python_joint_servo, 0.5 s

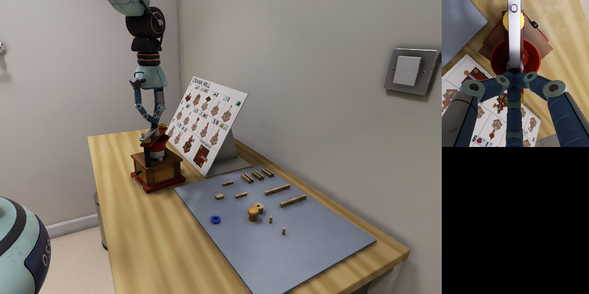R joints -33 21 110 -3 45 -78, 383 252 206, 1 1 -100, -39 92 1, 0, tips 0 -8 147, 5 2 146, -8 2 146. Torso joints 316. Base. Camera 210 -494 428, 43 81 -39, 89 -46 3
arm.servo_j([-0.578, 0.361, 1.915, -0.048, 0.788, -1.362])
arm.gripper.move(0.000)
arm.move_thumb(0.000, -0.008, 0.147)
arm.move_index(0.005, 0.002, 0.146)
arm.move_middle(-0.008, 0.002, 0.146)
torso.move(0.316)
base.move(0.000, 0.000, 0.000)

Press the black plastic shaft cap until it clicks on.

arm.servo_j([-0.579, 0.348, 1.908, -0.052, 0.814, -1.359])
arm.move_thumb(0.000, 0.001, 0.143)
arm.move_index(-0.005, -0.003, 0.142)
arm.move_middle(0.003, -0.001, 0.141)
